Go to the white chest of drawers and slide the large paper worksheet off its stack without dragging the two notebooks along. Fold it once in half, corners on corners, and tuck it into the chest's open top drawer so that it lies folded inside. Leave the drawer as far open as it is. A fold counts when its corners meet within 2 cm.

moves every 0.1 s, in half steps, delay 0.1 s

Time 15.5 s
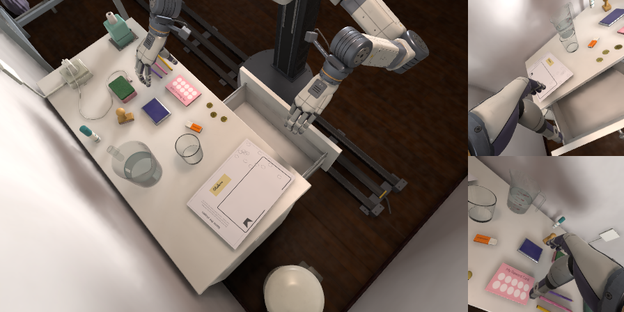C569 R427692401500600500426500432096t515488623i521606624m504606625r487607622l472604602e414654495 L538687356500600500574500568096t515512623i521394624m504394625r487393622l472396602e618683402

hold
Lm500502500
Li498500500m500519499r500511501l500502501
Li496500500m500544485r500542494l502524507
Li495500500m502554462r502563467l506554496
Lm502539457r503549448l507560468
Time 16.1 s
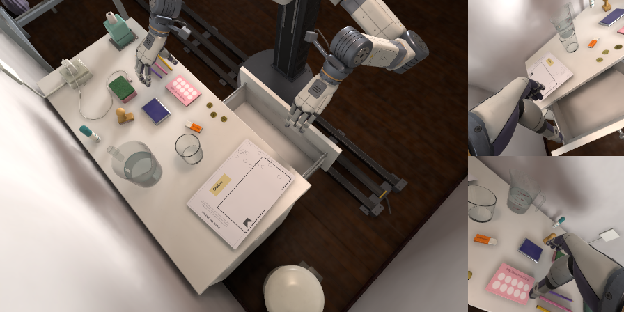C569 R427692401500600500426500432096t515488623i521606624m504606625r487607622l472604602e414654495 L538687356500600500574500567085t515512623i518395624m504429616r487425619l473412608e618683402

Li498500500m502516470l505537455
Ll501510466
Lm500501494l500500486
Lm500500496r500500498l500498495
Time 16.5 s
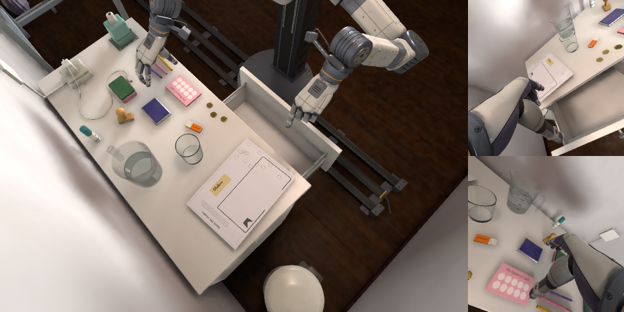C569 R427692401500600500426500432096t515488623i521606624m504606625r487607622l472604602e414654495 L538687356500600500574500568072t515512623i515395624m506456578r490460571l479462564e618683402

Rt507504501i500503499m500501500 Lm500500497r500499496l500499497
Rt537527501i501509496m500509499r500504499
Rt557557487i503525486m500522495r499513495l497504497 Lr500500498
Rt549581466i505530479m500538483r497528485l494509493 Lr500500499
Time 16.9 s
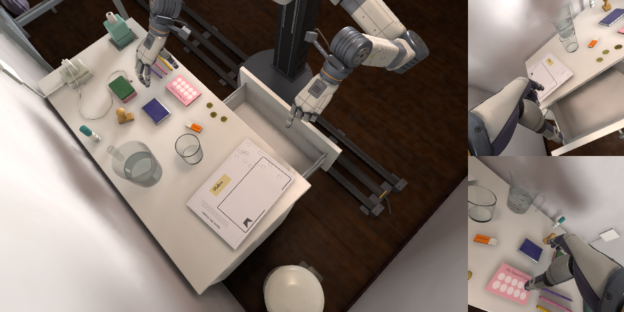C569 R427692401500600500426500432096t529495625i521609623m504609625r487608621l472604602e414654495 L538687356500600500574500567072t515512623i515394624m506456575r490460567l478461560e618683402

Rt509585453i504527478m500534480r496530480l490516486
Rt485559465i503515485m501521484l491516485
Rt480530482m501509491r498510491l494510489
Rt487512493r499505495
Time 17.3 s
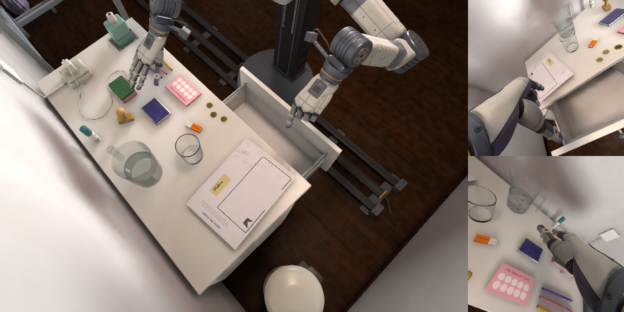C569 R427692401500600500426500432034t566597578i526639602m504651604r483641601l462620590e414654495 L538687356500600500574500567072t515512623i515394624m506456574r490460566l478461560e618683402

Rt492505498l499503496
Rt496502499l499503497 B500503500
Rt501500500 B500512500
Rt501500500l499502497 B500524500
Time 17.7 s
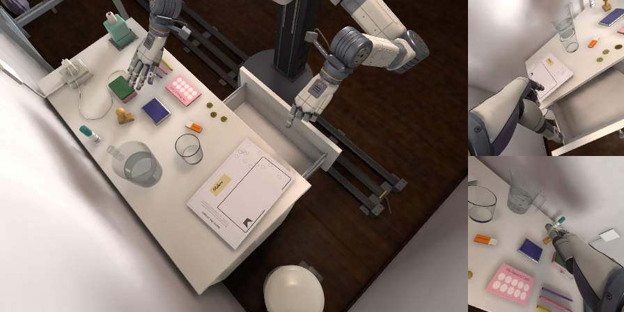C569 R427692400500600500426500432028t556604574i526640601m505653602r483645597l461622587e414654495 L538687356500600500574500567072t515512623i515394624m506456574r490460566l478461560e618683402

Rt499500500l499502497 B500535500
Rt500499500l500500499 B500545500
Rt499500500 B500555499
B500560499
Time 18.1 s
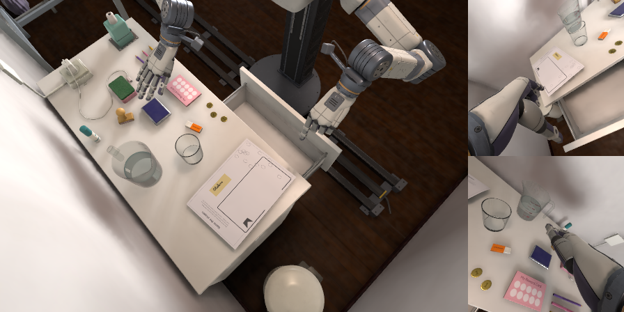C569 R436692391500600500426500432028t556604574i526640601m505653602r483645597l460623584e424654485 L547687346500600500574500568072t515512623i515394624m506456574r490460566l478461560e627683392

B500565500
B500567500
Ri500503496 B500567500
B500564499
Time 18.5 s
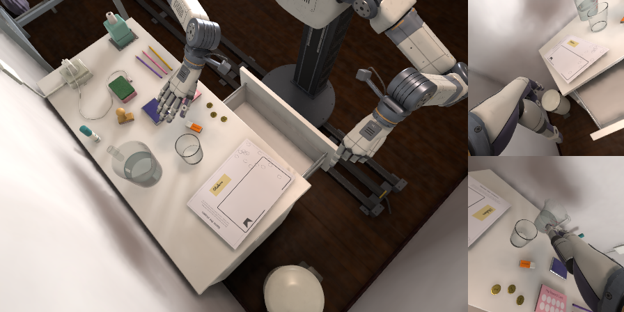C569 R454692370500600500426500432028t556604574i527640601m505653602r483645597l460622585e442654465 L565687326500600500574500567072t515512623i515394624m506456574r490460566l478461560e645683372

B500561499
B500553500
B500545500
B500535500
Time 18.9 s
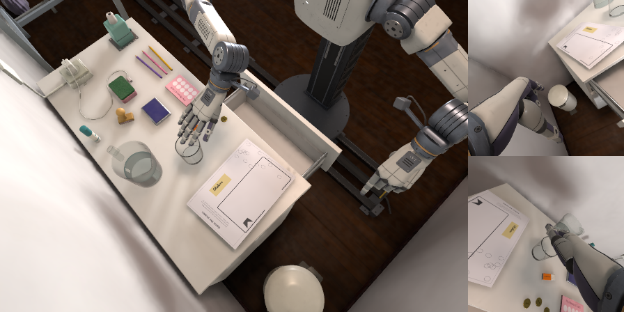C569 R474692349500600500426500432028t556604574i526640601m505653602r483645597l460622585e459654446 L585687304500600500574500567072t515512623i515394624m506456574r490460566l478461560e663683353

B500524500
B500512500
hold
hold
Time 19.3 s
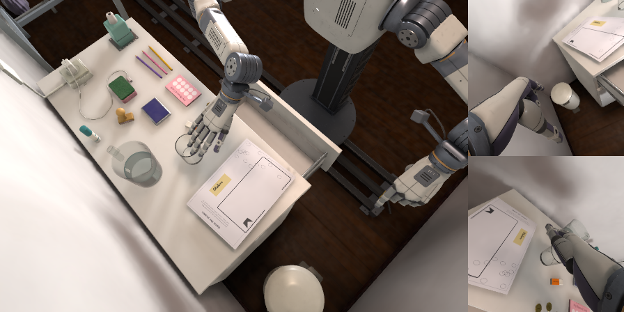C569 R480692343500600500426500432028t556604574i526640601m505653602r483645597l460622585e467654437 L591687298500600500574500567072t515512623i515394624m506456574r490460566l478461560e670683344

hold
hold
hold
hold
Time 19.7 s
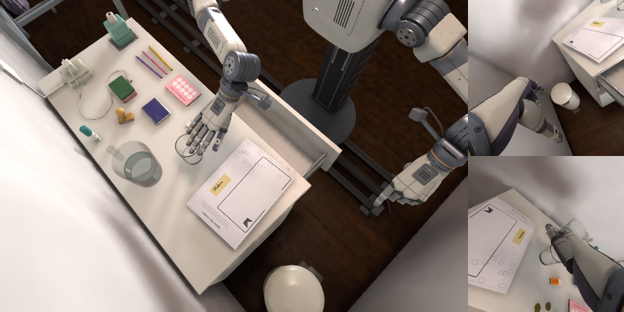C569 R479692343500600500426500432028t556604574i526640601m505653602r483645597l460622585e467654438 L590687298500600500574500567072t515512623i515394624m506456574r490460566l478461560e670683345

hold
R497500506 L497500503500502500500t500499500i500501500
R488500524499500501500 L490504507499510504500t500488501i500511501
R476500546497500503500 L479506513496518510500t500488501i500513501
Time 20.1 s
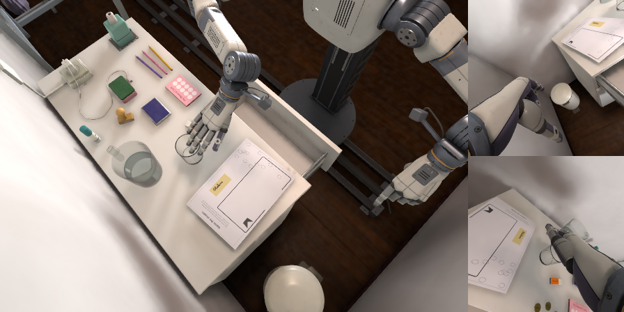C569 R479691344500600500426500432028t556604574i526640601m505653602r483645597l460622585e467654438 L590687299500600500575500566070t515511623i515396624m506456574r490460566l478461560e670683344

R465502566497500503500 L468508522493526513500t500486501i500515501
R458502579496500504500 L461510526493532516500t500487500i500514500
R457502583496500504500 L461512526493534516500t500487500i500513500
R457502586496500504500 L461512526495534517500t500487500i500512500
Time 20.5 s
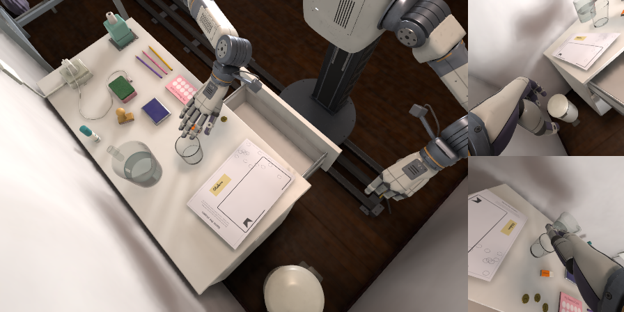C569 R473692356497600497426496432028t556604574i526640601m505653602r483645597l460622585e460655450 L584689302492600497584509553045t515495625i515414625m506456574r490460566l478461560e669689346

R457502586496500504500 L461514526493536519500t500489500i500512500
R455500584496500504500 L460514525492536517500t500490500i500510500
R454500586497500503500 L458512526492536517500t500491500i500505500
R455502584497500503500 L460512525493534516500t500501500
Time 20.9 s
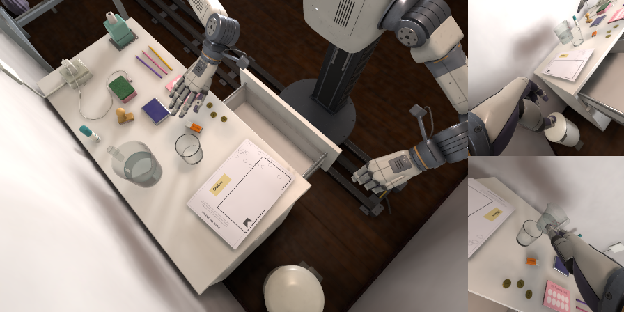C569 R462692375493600494427491433028t556604574i526640601m505653602r483645597l460622585e454656470 L574691308477597496594523527021t515479624i516430625m506456574r490460566l478461560e667695349

R455502587496500504500 L461512524493534513500t501491498i501512498m500500498r500500498l501500498
R457502586497500506500 L464512523490534510500t500496499i500504499m500500499r500500499l501500499
R455500584496500504500 L468510522486534503500t501486497i501512497m500500498r500500498l500500498
R455500584496500504500 L471508519483534498500t499502501i499494501m500500501r500500501l500500501
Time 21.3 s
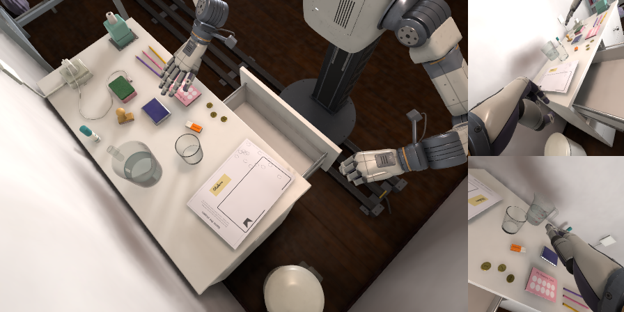C569 R453692393490599491427487433028t556604574i526640601m505653602r483645597l460622585e453657492 L566694313468595497595532501010t516472623i516437624m506456573r490460565l479461559e664698348

R455502584496502504500 L473506516481532493500
R455504584496502504500 L473508516481532491500
R459502580496500504500 L473508516480532489500
R462500574 L473506516480532489500
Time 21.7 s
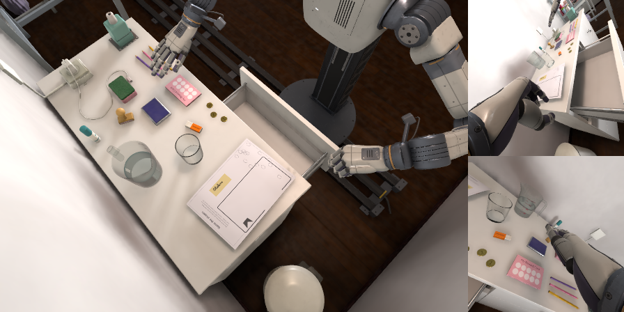C569 R444693410487598488427482434028t556604574i526640601m505654602r483645597l460622585e458657513 L560695317472596491594525475015t515474624i515432625m506456574r490460566l479461560e661694343

R470500557497500503500 L475506518479530491500
R478500540 L475506518479532491500
R489502520499500501500 L473508516480532489500
L473508516481532491500
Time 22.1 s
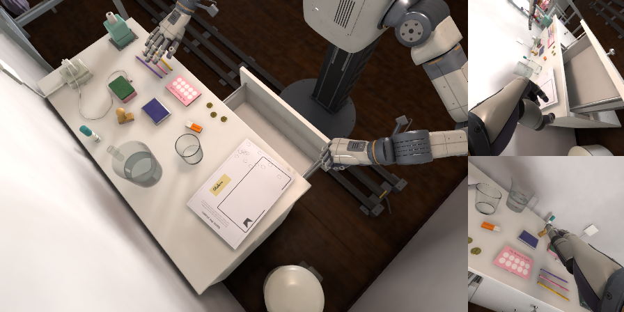C569 R438692421485598486428479434028t556604574i526640601m505654602r483645597l460622585e465656527 L555697320476595482586513451015t515474624i515432625m506456574r490460566l479461560e657688336

L473508516480532492500
R500500500 L475508518479532491500
L475506518480532489500
L475506518480532489500
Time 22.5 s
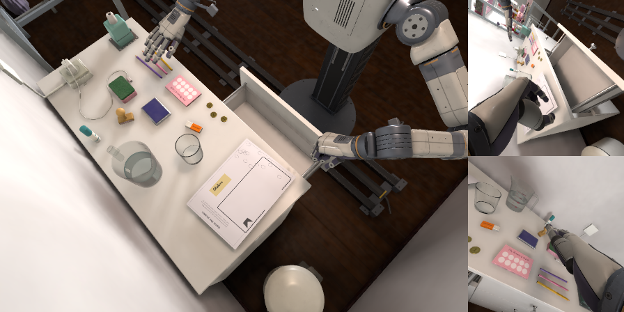C569 R438693421485598486428479434028t556604574i526640601m505654602r483645597l460622585e465656528 L550698323477594473573498432015t515474624i515432625m506456574r490460566l479461560e649687331

L473508516480532492500
L475508518479532491500
L475508518480532489500
L476506516480532489500
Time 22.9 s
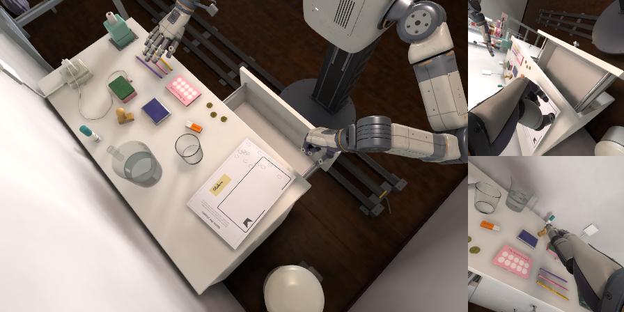C569 R438693422485598486428479434028t556604574i526640601m505654602r483645597l460622585e465656528 L545700326477591465555482418015t515474624i515432625m506456574r490460566l479461560e638689327

L476508516480532489500
L475508518479532491500
L475508518480532492500
L475508518481532491500
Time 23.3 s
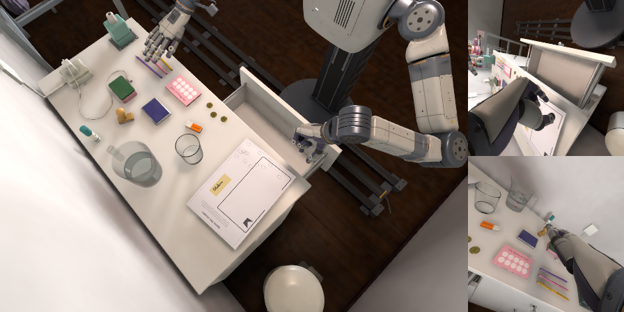C569 R438693422485598486428479434028t556604574i526641601m505654602r483645597l460622585e465656528 L540701329475587458536468412015t515474624i515432625m506456574r490460566l479461560e628689325

L476508516480530489500
L476508516479530491500e462488491
L478508517479532491500e464476488
L478508517480532489500e466478489
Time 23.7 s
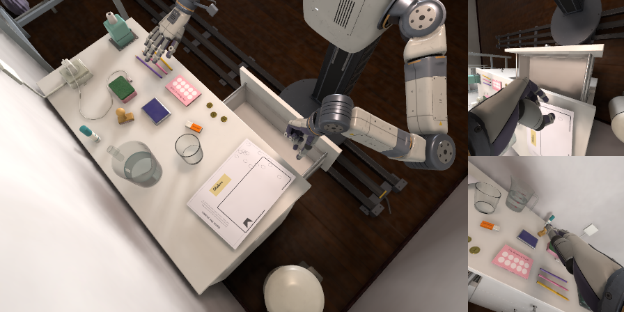C569 R438693422485598486428479434028t556604574i526641601m505654602r483645597l460622585e465656528 L534703333470582451511452413015t515474624i515432625m506456574r490460566l479461560e619688323

L476508516480532489500e464474488
L475508515480532492500e464474491
L476508516479532491500e466476492
L475508518480532489500e463470492
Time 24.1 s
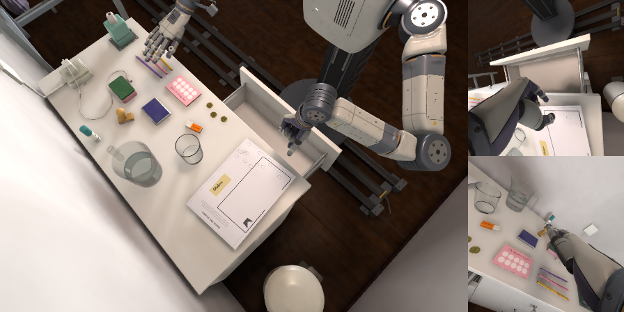C569 R438693422485598486428479434029t556604574i526641601m505654602r483645597l460622585e465656528 L529704336463576447487439422015t515474624i515432625m506456574r490460566l479461560e611683321

L478508517480532489500e467466491
Ri500503496 L478508515481532491500e469464492
L478508515481530491500e469474495
L479506513483528492500
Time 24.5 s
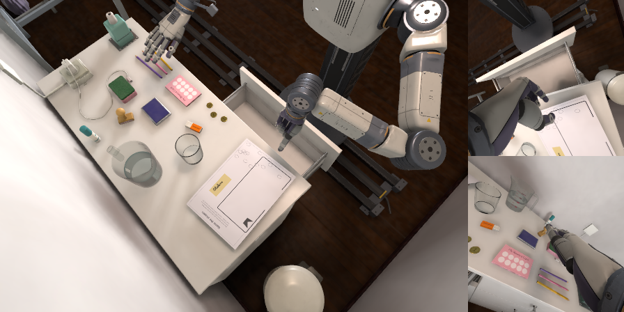C569 R438693422485598486428479434029t556604574i526641600m505654602r483645597l460622585e465656528 L524706339456571445466431437015t515474624i515432625m506456574r490460566l479461560e604676320

L483504512486522495500
L489502506490514496500e484486499
L494502503494508497500
hold
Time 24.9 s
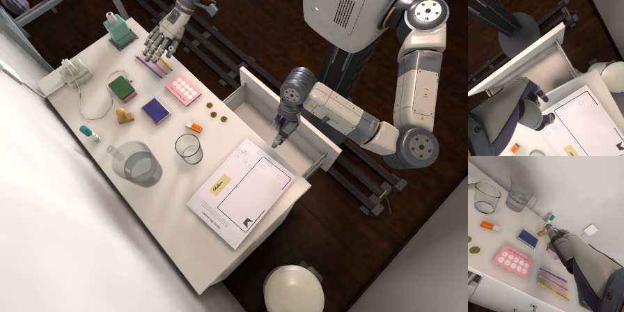C569 R438693422485598486428479434029t556604574i526641600m505654602r483645597l460622585e465656528 L521707341451568445455427449015t515474624i515432625m506456574r490460566l479461560e599674320

hold
hold
L496520493
L488540486
L485552483
